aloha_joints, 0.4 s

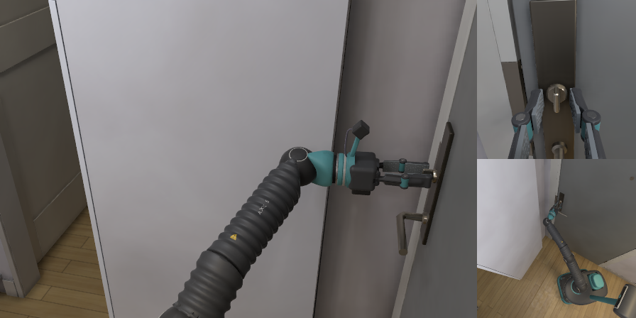R joints 68 42 30 -85 66 72, 142 -782 1064, -69 -72 5, -72 69 0, 31. Torso joints 153. Camera -330 -73 1557, 73 -46 -51, -53 -85 0
[1.194, 0.732, 0.526, -1.486, 1.150, 1.253, 0.33, 0.153]

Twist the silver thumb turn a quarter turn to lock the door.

[1.146, 0.654, 0.671, -1.520, 1.187, 1.355, 0.59, 0.153]
